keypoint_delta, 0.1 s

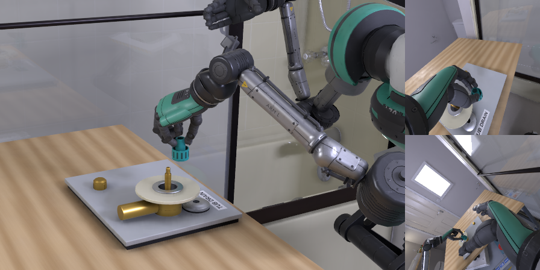R 79 262 1556, -16 13 -98, -98 11 18, 96, tips 15 -12 123, 21 106 124, 4 106 125, -13 107 122, -28 104 102. L -27 451 1216, 7 92 40, 98 0 -19, 12, tips 15 -32 125, 23 -61 125, 6 -59 126, -10 -41 59, -22 -41 53. Camera 588, 1 34 94, 100 -4 0

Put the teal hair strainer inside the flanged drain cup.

R500500500 L500462475478499506502499497t500493498i500504499m500504499r500500500l500500500
